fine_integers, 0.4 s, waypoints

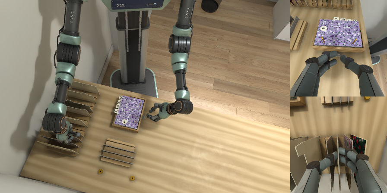R 581 -377 141, -4 1 -100, 94 -34 -4, 0, tips 0 -7 144, 12 6 146, -12 6 145. L 483 45 89, -21 -58 -79, -94 34 0, 7, tips 0 12 145, 12 -12 147, -12 -11 147. Base. Camera 909 -94 1245, -42 9 -90, 11 99 5
58141,-37676,14147,-25491,-17854,392,0,0,-702,14447,1151,559,14597,-1152,589,14545,48262,4525,8892,14630,-20886,5029,677,0,1243,14548,1152,-1171,14692,-1152,-1117,14659,0,0,0

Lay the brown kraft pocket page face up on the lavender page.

59532,-35060,19422,-24758,-17383,-1461,0,0,1400,13200,1151,-1182,13653,-1151,-953,13782,48266,4537,8887,14629,-20878,5023,672,0,1235,14539,1152,-1161,14696,-1152,-1101,14622,5,22,-2
